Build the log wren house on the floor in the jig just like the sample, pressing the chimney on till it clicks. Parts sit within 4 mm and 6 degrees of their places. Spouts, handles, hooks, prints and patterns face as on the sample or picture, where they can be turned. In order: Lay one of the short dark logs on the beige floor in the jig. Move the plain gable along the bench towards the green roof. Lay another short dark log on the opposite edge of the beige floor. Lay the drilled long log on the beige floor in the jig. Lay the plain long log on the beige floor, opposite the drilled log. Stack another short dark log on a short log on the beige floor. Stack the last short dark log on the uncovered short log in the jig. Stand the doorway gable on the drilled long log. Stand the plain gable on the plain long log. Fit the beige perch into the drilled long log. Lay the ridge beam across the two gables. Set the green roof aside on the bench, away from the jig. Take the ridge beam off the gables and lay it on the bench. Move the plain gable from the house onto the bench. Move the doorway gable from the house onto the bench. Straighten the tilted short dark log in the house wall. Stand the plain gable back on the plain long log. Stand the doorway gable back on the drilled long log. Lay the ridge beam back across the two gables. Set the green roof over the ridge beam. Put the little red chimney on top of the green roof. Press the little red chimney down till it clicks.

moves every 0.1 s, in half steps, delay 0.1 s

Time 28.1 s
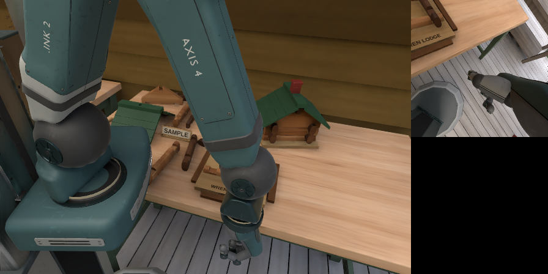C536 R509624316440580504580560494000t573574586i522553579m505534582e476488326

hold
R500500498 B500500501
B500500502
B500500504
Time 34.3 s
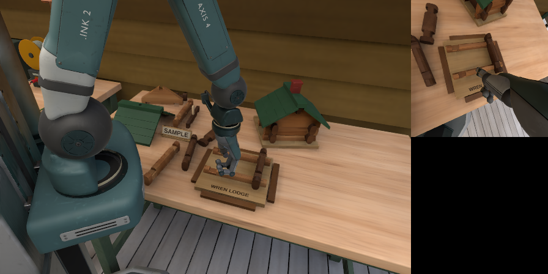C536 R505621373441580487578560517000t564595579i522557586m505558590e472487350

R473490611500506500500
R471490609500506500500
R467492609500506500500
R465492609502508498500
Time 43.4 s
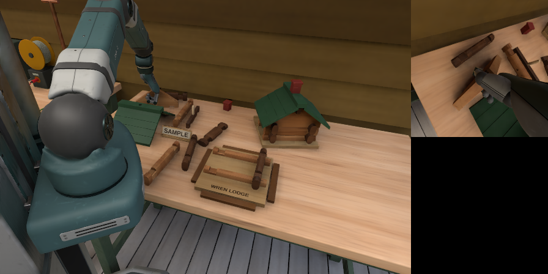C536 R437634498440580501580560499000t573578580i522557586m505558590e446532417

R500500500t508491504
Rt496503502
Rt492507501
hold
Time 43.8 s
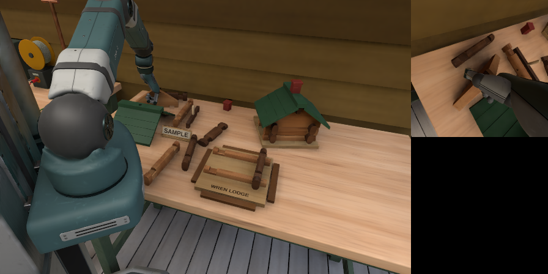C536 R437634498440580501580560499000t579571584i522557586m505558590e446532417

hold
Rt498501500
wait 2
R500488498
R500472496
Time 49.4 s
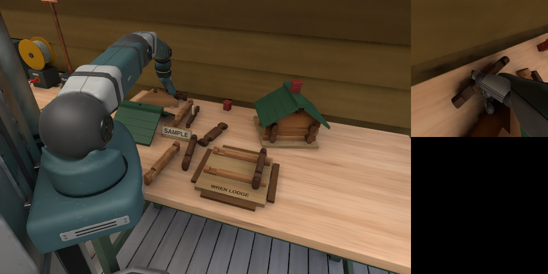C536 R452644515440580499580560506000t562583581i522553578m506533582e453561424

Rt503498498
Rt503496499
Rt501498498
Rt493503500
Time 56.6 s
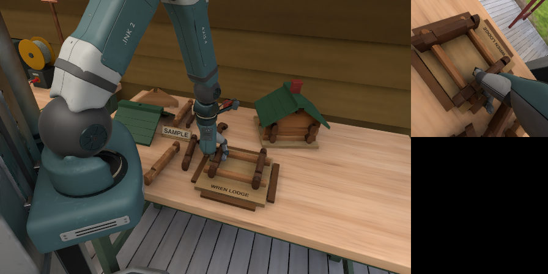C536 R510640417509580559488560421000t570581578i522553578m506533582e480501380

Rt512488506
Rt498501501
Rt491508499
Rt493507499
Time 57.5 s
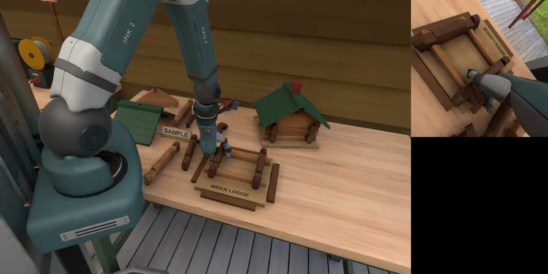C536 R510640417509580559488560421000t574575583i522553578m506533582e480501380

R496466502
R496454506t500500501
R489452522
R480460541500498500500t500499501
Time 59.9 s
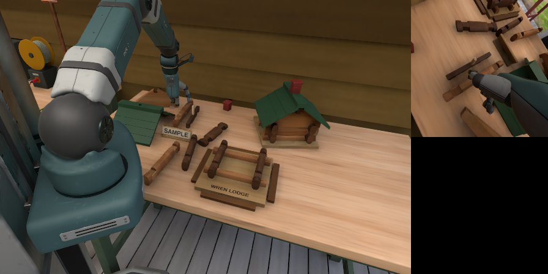C536 R474632497501580559499559420000t574575584i522553578m506533582e458527414

hold
R500512498502498500500
R502528496
R504546496
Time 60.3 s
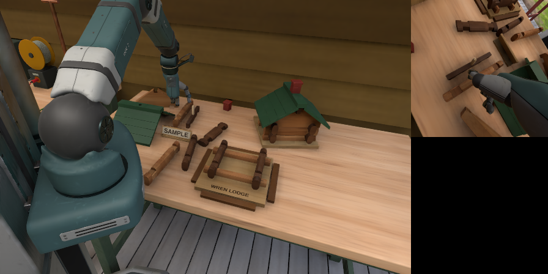C536 R474633497500580560499560420000t574575584i522553578m506533582e458527414

R504552498
R504544498
R504526498
hold
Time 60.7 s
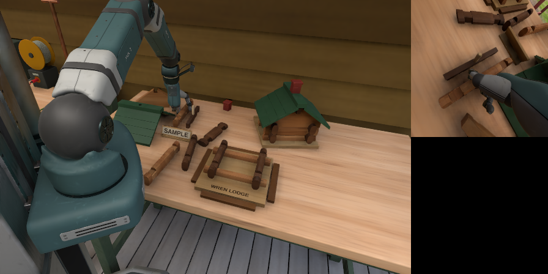C536 R475642496500580560500560420000t574575584i522553578m506533582e459532416

R502502498
hold
hold
Rt493504500
Rt481511494
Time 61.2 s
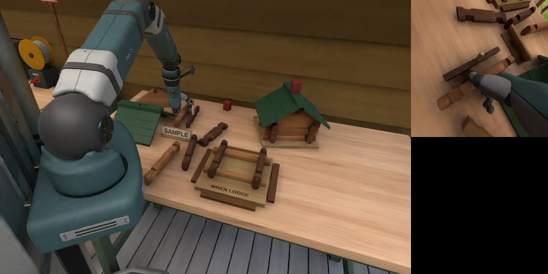C536 R475644496500580560500560420000t574575584i522553578m506533582e459533416

hold
Rt481509491
Rt479508488
Rt480508488
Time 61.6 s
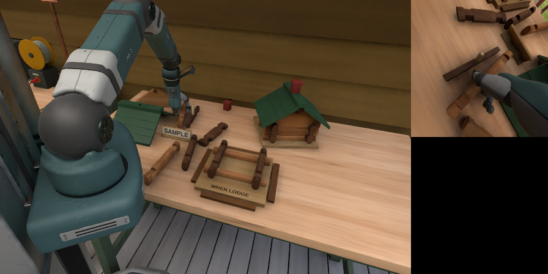C536 R475644496500580560500560420000t559584578i522553578m506533582e459533416

Rt482507490
Rt484506493
Rt485505496
hold
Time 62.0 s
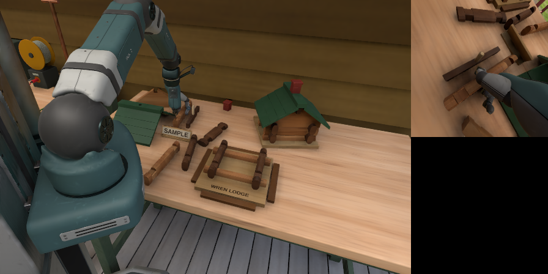C536 R475644496500580560500560420000t557589570i523553578m506533582e459533416

hold
R500488498
R500474496500498500500
R503452486500494500500
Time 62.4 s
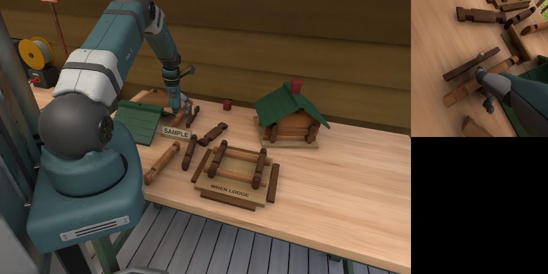C536 R475642496500580560500560420000t557591570i523553578m506533582e459531416

R507434472500490500500
R512426450500482500500
R517432431498474500500
R522452413498466500500
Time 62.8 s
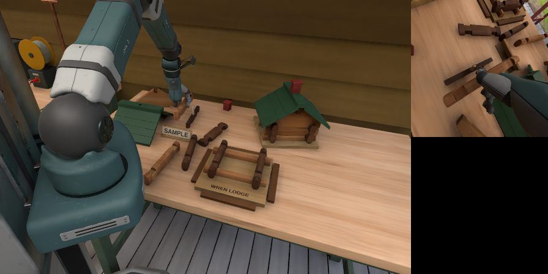C536 R476631491496579561506561421000t557591570i523553578m506533582e460521410

R526474401498462500500
R529490393498460500500
R531498391498460500500
R531502391500460500500
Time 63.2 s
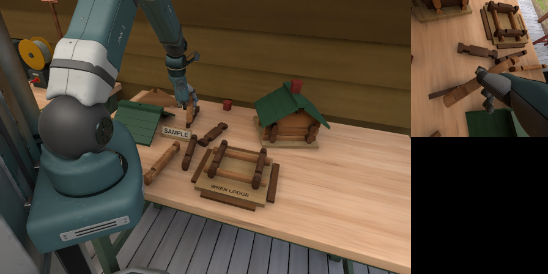C536 R482624468478580557529561426000t557591570i523553578m506533582e463504394

R531502391500460500500
R533502389498460500500
R535504389498460500500
R537504390498460500500
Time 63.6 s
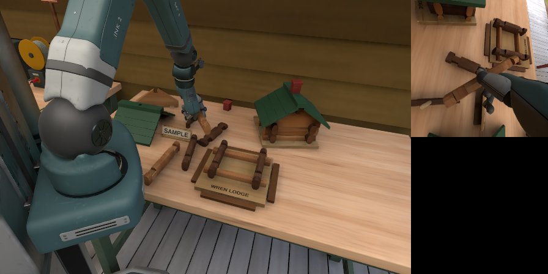C536 R487625448465580550547561436000t557591570i523553578m506533582e466498385

R535504391498460500500
R537504392498460500500
R539504392500460500500
R541502392500460500500
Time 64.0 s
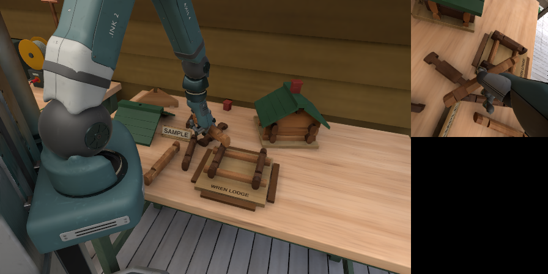C536 R495626421451580535565560453000t557591570i523553578m506533582e471493372

R541502394498462500500
R543504396498462500500
R543506396500462500500
R542506400500462500500
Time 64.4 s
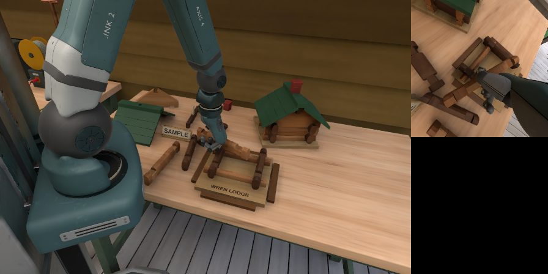C536 R502626402444580523574560470000t557591570i523553578m506533582e474491365

R540506408500466500500
R531508429500474500500
R520506455500482500500
R511502478500490500500
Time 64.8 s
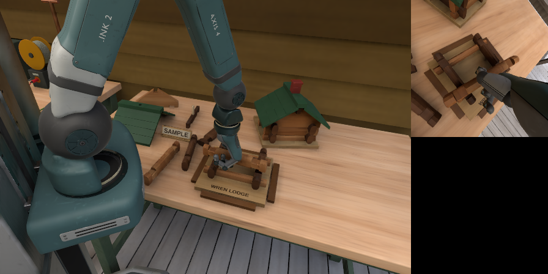C536 R510628381440580508579560489000t557591570i523553578m506533582e480491356

hold
hold
hold
hold
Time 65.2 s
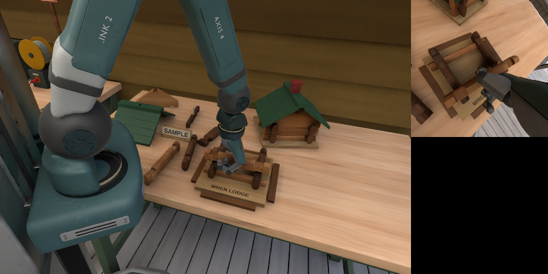C536 R511628379440580506579560491000t557591570i523553578m506533582e480492356

hold
R500500500
hold
hold
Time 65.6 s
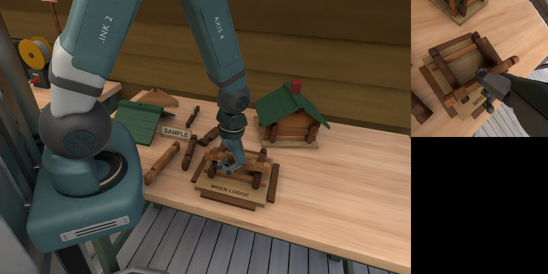C536 R511628379440580506579560491000t557591570i523553578m506533582e480492356

R500504500500492500500
R502506498500486500500
R502508500500488500500
R500508500
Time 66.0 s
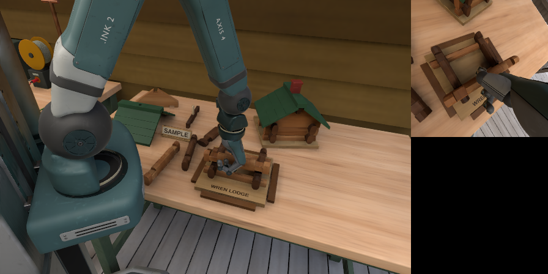C536 R511629379440580502580560497000t557591570i523553578m506533582e482492357

R500514500
R500518500
R500520500
R500520500
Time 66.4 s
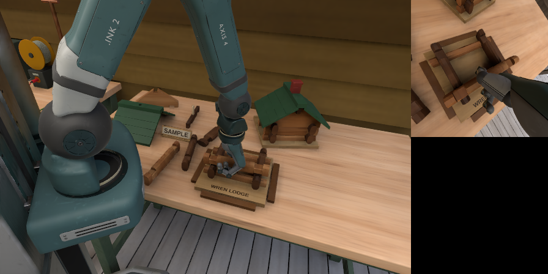C536 R511633379439580502580561497000t557591570i523553578m506533582e485494358

R500516500500504498500
R498510500500506500500
R498504500500506500500
hold
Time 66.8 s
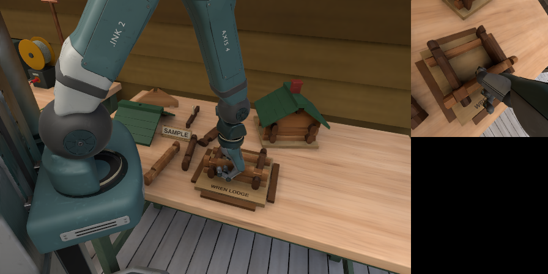C536 R511635379440580504580560495000t557591570i523553578m506533582e487495359

hold
R500502498500500500500t510495505
Rt528480512
Rt530475510
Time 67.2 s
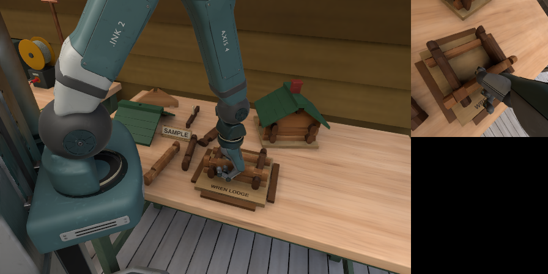C536 R511635379440580504580560495000t562589573i522553578m506533582e486495359

Rt525476506
Rt504496502
Rt494506500
Rt490509500
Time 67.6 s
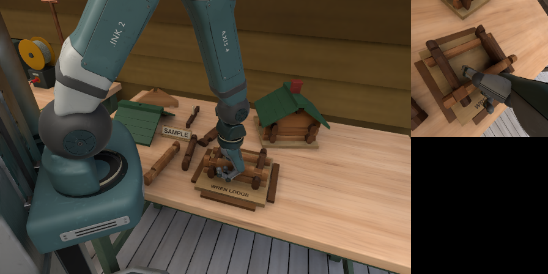C536 R511635379440580504580560494000t588568582i522553578m506533582e487495359

Rt493506499
hold
hold
R498498498
R498496496
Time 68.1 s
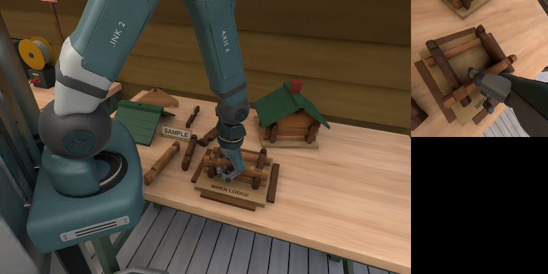C536 R511635379440580504580560494000t579576581i522553578m506533582e487495359

R498496496
Rt498500502
Rt497500502
hold
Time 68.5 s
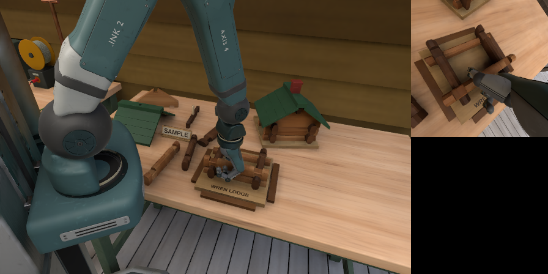C536 R511635379440580504580560494000t578576582i522553578m506533582e486495359

Rt498500501
R500494500e502494500
R500484500e502484500
R500472500e502472500
R500460500e500462500
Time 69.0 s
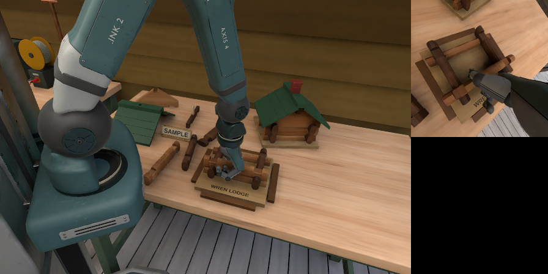C536 R511632379440580504580560494000t575576583i522553578m506533582e486492359

R500450500e496454498
R500446500e492450496
R500448498e492452496
R500456500e500456500
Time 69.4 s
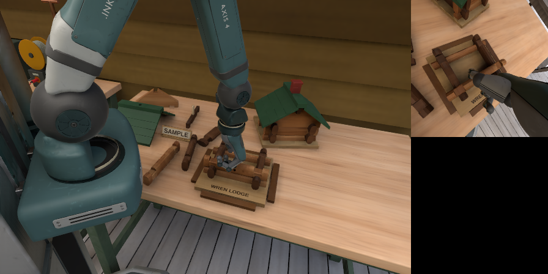C536 R511623379440580504580560494000t575576583i522553578m506533582e485484358

R500456500e500456500
R500458500e502458500
R500456500e500458500
R500456500e500458500
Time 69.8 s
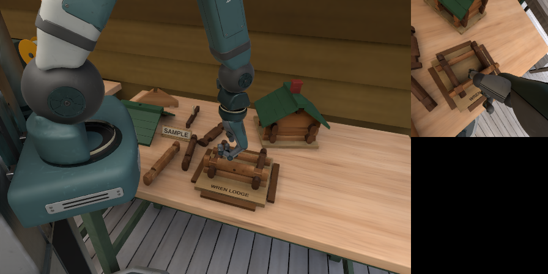C536 R511614379440580504580560494000t575576583i522553578m506533582e485475358

R502458500e502458500
R500456500e500456500
R500456500e500456500
R500458500e502458500
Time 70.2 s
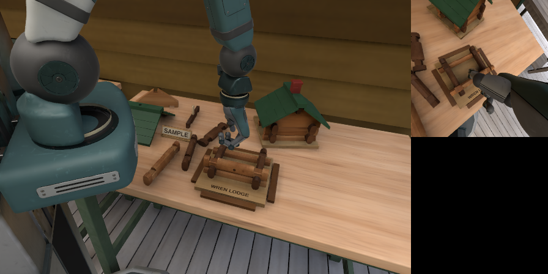C536 R511604379440580504580560494000t575576583i522553578m506533582e484463358

R500460500e502460500
R500460500e502460500
R500458500e500458500
R500458498e502458500
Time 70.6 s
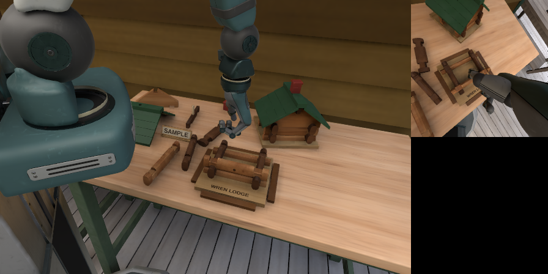C536 R511595379440580504580560494000t575576583i522553578m506533582e485455358

R500464500e508460502
R500476500e512470507
hold
hold
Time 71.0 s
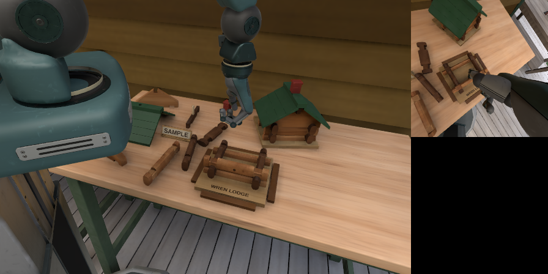C536 R511589379440580504580560495000t575576583i522553578m506533582e486449359

hold
hold
hold
R494504500500494500500
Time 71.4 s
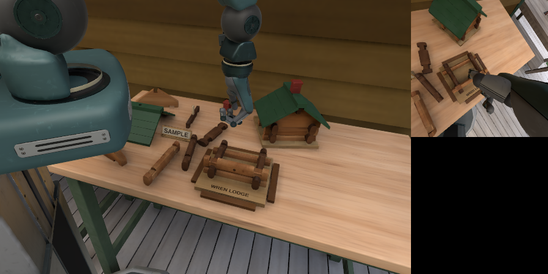C536 R511589379440580504580560494000t575576583i522553578m506533582e486449359

R486512499500488500500
R474524501500476500500
R468534503500468500500
R462540502500462500500
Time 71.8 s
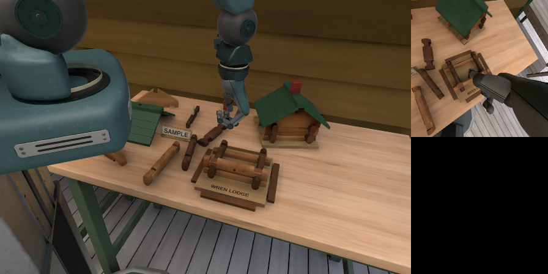C536 R507592378440580497580560504000t575576583i522553578m506533582e488451362

R462542504500460500500
R462542504500460500500
R462542506500460500500
R462542506500460500500
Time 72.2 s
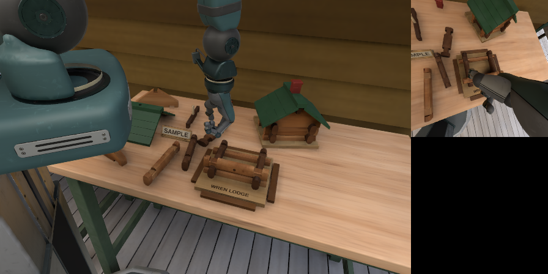C536 R499601379443580480575560526000t575576583i522553578m506533582e493457369

R464544506500460500500
R464544508500460500500
R466542510500460500500
R465542512500460500500
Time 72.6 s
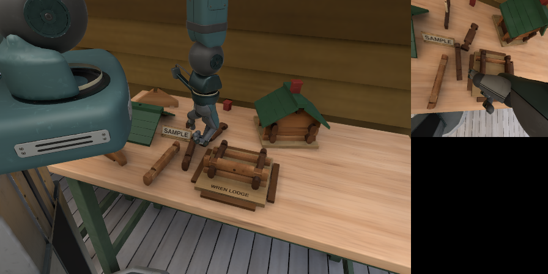C536 R492610380451579464564561547000t575576583i522553578m506533582e496464379

R465544512500460500500
R465544514502460498500
R465542516502460498500
R465542518500458500500
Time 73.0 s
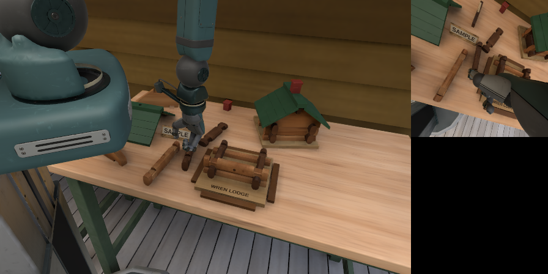C536 R485619382464580452548560564000t575576583i522553578m506533582e495473390

R465542518500460500500
R467542519500462500500
R469538519500464500500
R475528515500472500500
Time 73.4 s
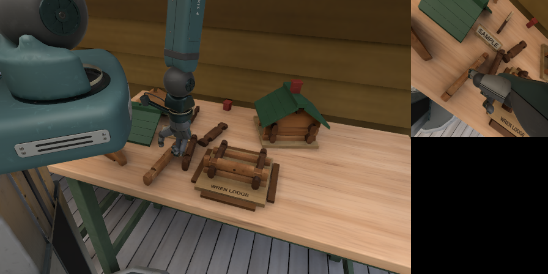C536 R479627385477580444530560574000t575576583i522553578m506533582e492480399

R484518509502482500500
R494510504
R498504500500498500500
R500500500
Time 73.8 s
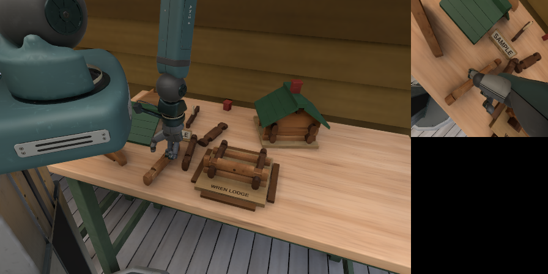C536 R476632388486580441519560578000t575576583i522553578m506533582e488485405

hold
hold
hold
R500512498
R498528498
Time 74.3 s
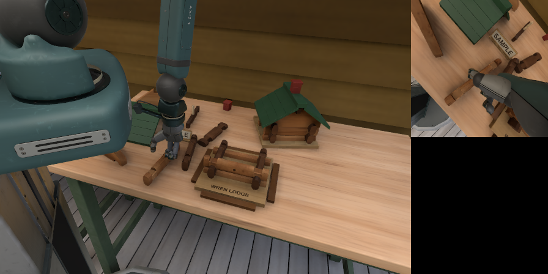C536 R476632388486580441519560577000t575576583i522553578m506533582e488485405

R496546500
R496554504
R494544502
R496526500
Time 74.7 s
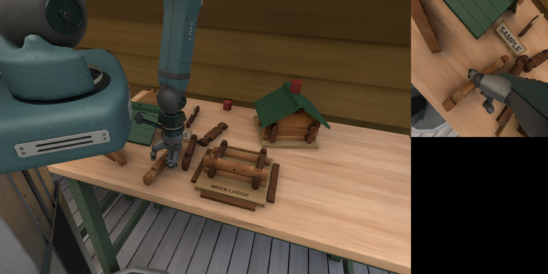C536 R475641388486579441518561577000t575576583i522553578m506533582e489494408

R498512500502502498500
hold
R500500500500500500500
hold
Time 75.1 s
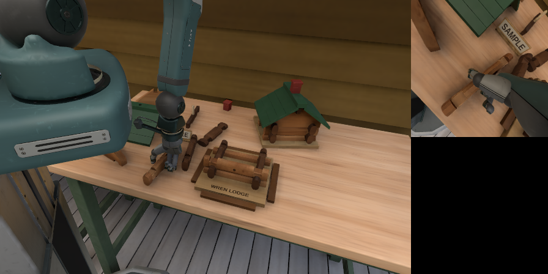C536 R475644388486580442519560578000t575576583i522553578m506533582e489498409

hold
Rt490505498
Rt480510495
Rt482509495
hold
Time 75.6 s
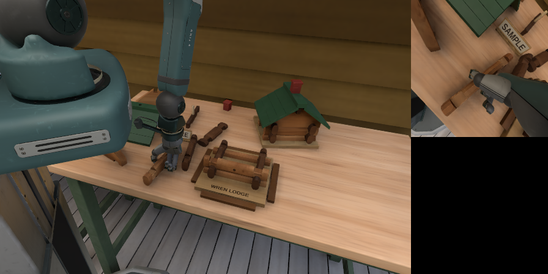C536 R475644388486580442519560578000t565581581i522553578m506533582e489498409

Rt488505494
Rt489506493
Rt490506494
Rt489506494
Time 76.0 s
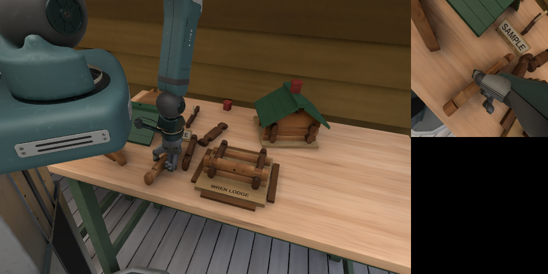C536 R475644388486580442519560577000t560585577i523554578m506533582e489498409

Rt489506494
hold
hold
R500488500
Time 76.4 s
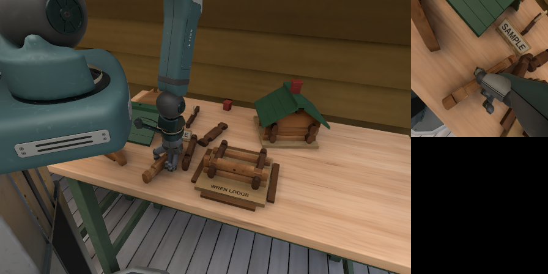C536 R475644388486580441519560577000t559589572i523554578m506533582e489498409

R502474500500504500500
R512456499500512500500
R522446499500520500500
R532446501500530500500
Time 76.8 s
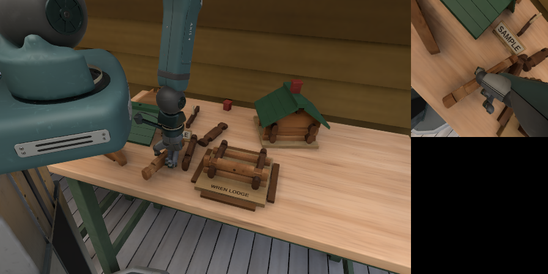C536 R476639388483580442522560577000t559589572i523554578m506533582e490493407

R538454502500536500500
R542462504500540500500
R544468506500540500500
R544472508500540500500
